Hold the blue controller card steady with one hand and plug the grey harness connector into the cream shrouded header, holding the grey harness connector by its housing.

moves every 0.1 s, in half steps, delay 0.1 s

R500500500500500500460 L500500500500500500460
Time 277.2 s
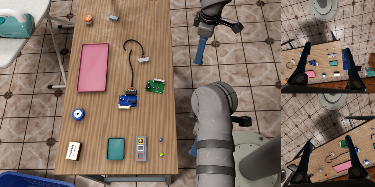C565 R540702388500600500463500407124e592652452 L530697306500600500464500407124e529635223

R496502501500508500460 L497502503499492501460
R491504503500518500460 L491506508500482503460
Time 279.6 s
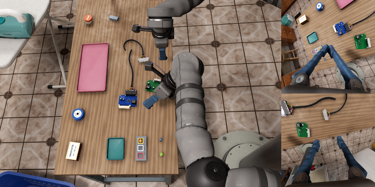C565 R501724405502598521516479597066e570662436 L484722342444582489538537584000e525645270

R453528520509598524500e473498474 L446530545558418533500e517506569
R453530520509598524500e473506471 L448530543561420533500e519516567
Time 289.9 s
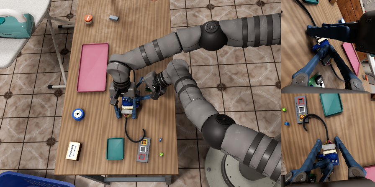C565 R462753342497591459400500507048e544675382 L463751361419556484447441561000e540676301

R500500500 L509530495
hold
L509532495
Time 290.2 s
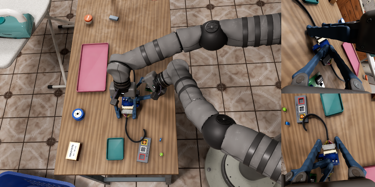C565 R462753342497591459400500507048e544675383 L463751361419556484448441561000e540676301

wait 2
R500502503500496500500 L506528495
R500502503500492500500 L504526496
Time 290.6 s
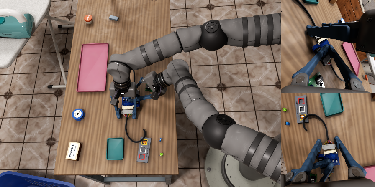C565 R462753342497591459400500507048e544675382 L463751361419556484447441562000e540677301

R500502506
L504524496
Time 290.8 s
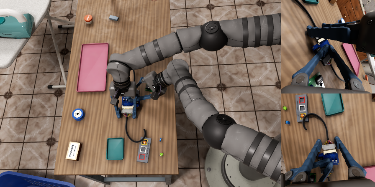C565 R462753342498591459400500504048e544675381 L463751361419556484447441562000e540677301

R498502507
R498502510
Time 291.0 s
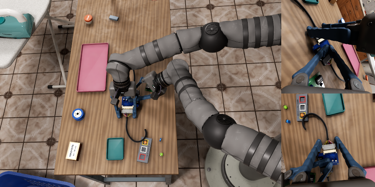C565 R462753342498591459400500504048e544675381 L463751361419556484447441562000e540676301

R500504514503500500500 L502526493
R499506520506500500500 L502526490
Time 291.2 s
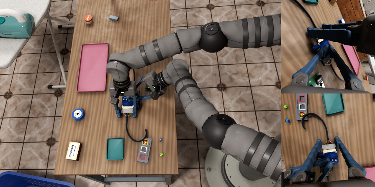C565 R462753343498591459400500504048e544675381 L463751361419556484447441561000e540676301

R498508524507504499500 L502526487
R499508528509508497500 L499526484
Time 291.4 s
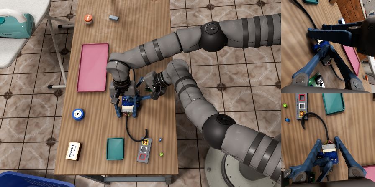C565 R462753343498592460400500504048e544675381 L463751361419556484447441561000e540676301

R497508532509512497500
R497508532507516499500 L498528483
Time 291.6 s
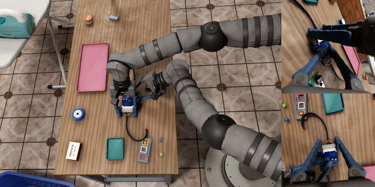C565 R462753343498592461400500505048e544675382 L463751361419556485447441561000e540676301

R497508532507514499500
R499510534507508499500
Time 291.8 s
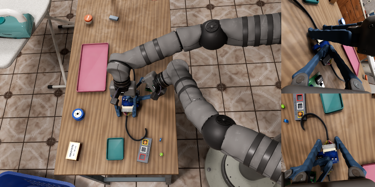C565 R462753344496592461400500509048e544675384 L463751361419557485447441561000e540676301

R500508533507498499500
R503508533507488499500
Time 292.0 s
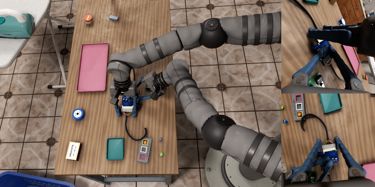C565 R462753344496592462400500509048e544675384 L463751361419557485447441561000e540676301

R503510533507482499500
R503510533507484499500
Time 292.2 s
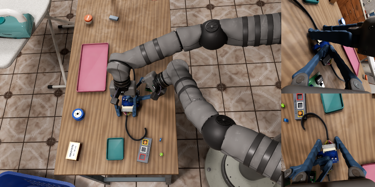C565 R462753344498592462400499503048e544675381 L463751361419557485447441561000e540676301

R500508533507490499500
hold
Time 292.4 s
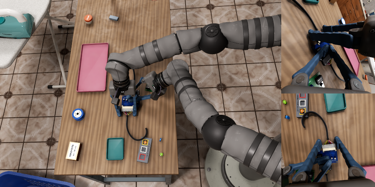C565 R462753344500592462400499499048e543675378 L463751361419557485447441561000e540676301

R497510532507506499500
R497508532504514499500
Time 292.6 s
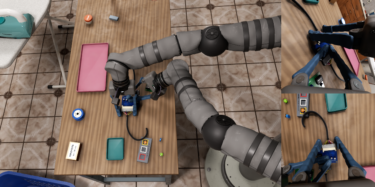C565 R462753344500593462400500499048e543675377 L463751361419557485447441561000e540676301

R496508534504520499500
R497508532504522499500
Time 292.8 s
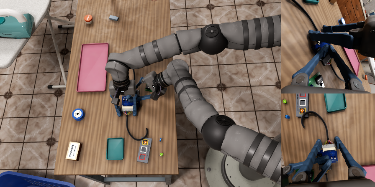C565 R462753345499592462400500502048e544675381 L464751361419557485447441561000e540676301

R496508531
R498508530506510497500
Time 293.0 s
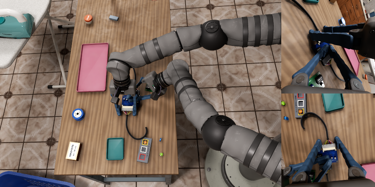C565 R462753345497592462400500506048e544675383 L464751361419557485447441561000e540676300

R499508528506502497500 L496528481
R500508527504496499500
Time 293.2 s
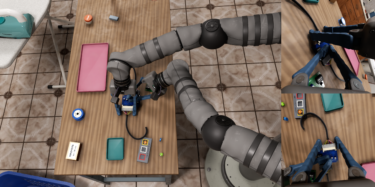C565 R462753345497592462400500506048e544675383 L464751361419557486447441561000e540676300

R500508527504494499500
hold
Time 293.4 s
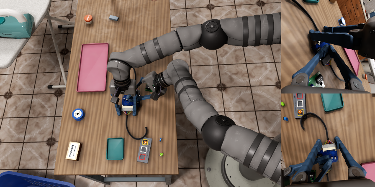C565 R462753345498592462400500505048e544675382 L464751361419557486447441561000e540676300

hold
hold
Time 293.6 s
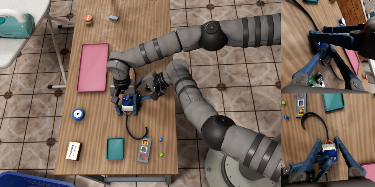C565 R462753345498592462400500503048e544675381 L464751361419557486447441561000e540676300

hold
R499504517501500499500 L499528484
R498502507499500499500 L500526489
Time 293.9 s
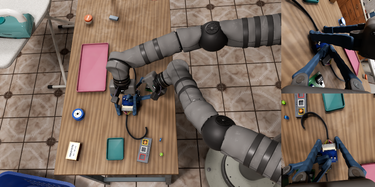C565 R462753345498592461400500503048e544675381 L464751361419557485447441561000e540676300

R499500499 L503524492
R499500493 L504522496
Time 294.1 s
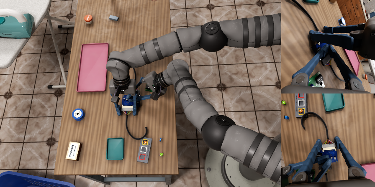C565 R462753345498592461400500503048e544675381 L464751361419557485447441561000e540676301

R499502490
L503522497499498499500
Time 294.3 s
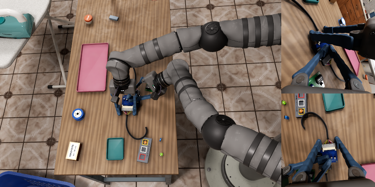C565 R462753345498592461400500503048e544675381 L464751361419557485447441561000e540676301

hold
hold
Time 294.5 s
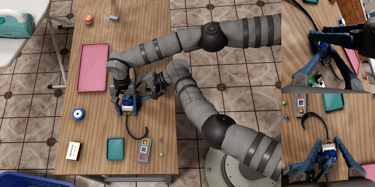C565 R462753345498592462400500503048e544675380 L464751361419556484447441562000e540676301

hold
R497502500500500500500
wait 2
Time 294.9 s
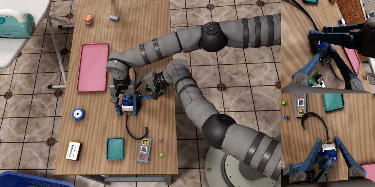C565 R462753345498592462400500503048e544675381 L464751361419556484447441562000e540677301

hold
L503522494
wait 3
R499502501500500500516
hold
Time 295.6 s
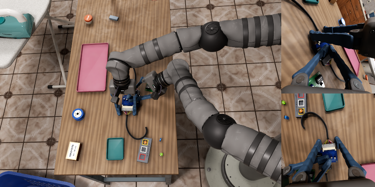C565 R462753345498592462400500503048e544675381 L464751361419556484447441561000e540676301

hold
hold
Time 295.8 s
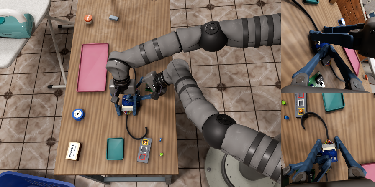C565 R462753345498592461400500503048e544675381 L464751361419556484447441561000e540676301

hold
hold
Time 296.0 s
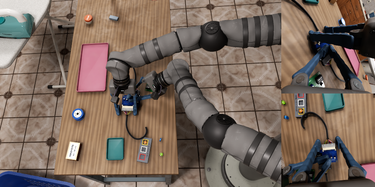C565 R462753346498592462400500504064e544675381 L464751361419556484447441561000e540676301

hold
R499498496 L503518497
R499492493 L502514496
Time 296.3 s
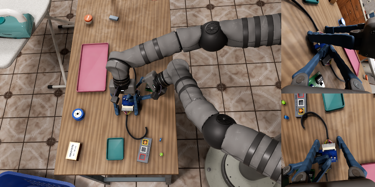C565 R462753345498592462400500503064e544675381 L464751361419556484447441561000e540676301

R499480493497500500500 L500502497
R497468497 L500488497
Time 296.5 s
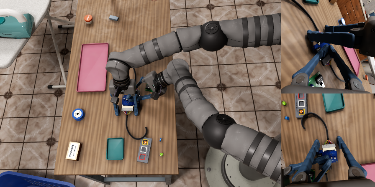C565 R462752345498592461400500503064e544674382 L464751361419557484447442561000e540676301

R498450504 L506464500
R501432513 L513438502
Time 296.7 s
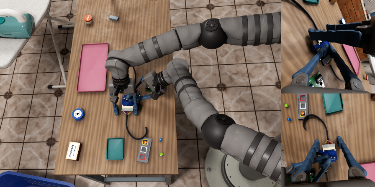C565 R462748345499592461400500504064e544672384 L464750361420557484446442561000e539675301

R502418520 L527420505
R502414523 L539410510
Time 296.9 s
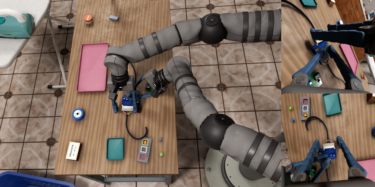C565 R462742346498592461400500504064e544669388 L466743361419557484447442561000e537669299

R502422520 L544414509
R501436518 L541422508
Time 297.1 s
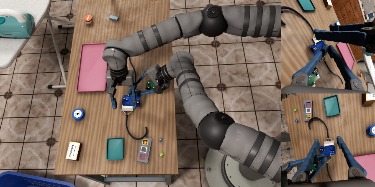C565 R462735348498592461400499504064e544665391 L469736362419557484447442561000e536662299

R501456513 L531446504
L517468503
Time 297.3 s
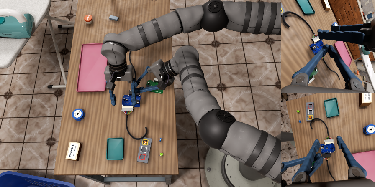C565 R462730349498592461400500504064e544662393 L472730363419557484447442561000e536658298

L507488502
hold
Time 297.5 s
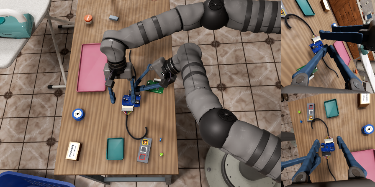C565 R462729350498592461400500504064e544662393 L473729363420557484446442561000e536656298

hold
hold
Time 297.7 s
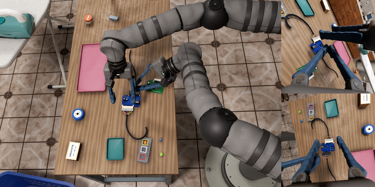C565 R462729350499592460400500503064e544662393 L473729363420557484446442561000e536656298

hold
hold
R501500499
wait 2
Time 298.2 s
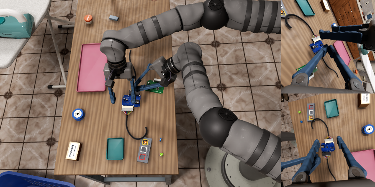C565 R462729349499592460400500503064e544662393 L473729363420557484446442561000e536656299

hold
hold
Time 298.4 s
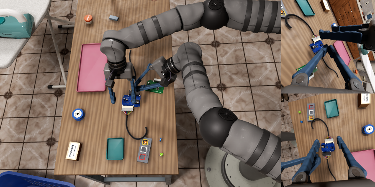C565 R462729349499592460400500504064e544662393 L473729363420557484446442561000e536656299

hold
hold
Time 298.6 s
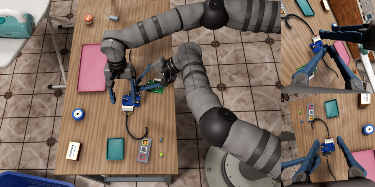C565 R462729349499592460400500503064e544662393 L473729363420557484446442561000e536656299

hold
hold
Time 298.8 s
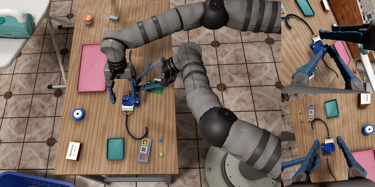C565 R462729349499592460400500503064e544662393 L473729363420557484446442561000e536656299

hold
hold
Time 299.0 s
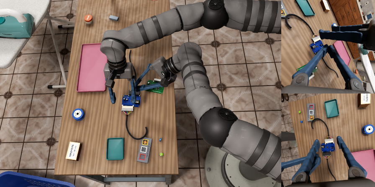C565 R462729349499592460400500503064e544662393 L473729363420557484446442561000e536656299

done
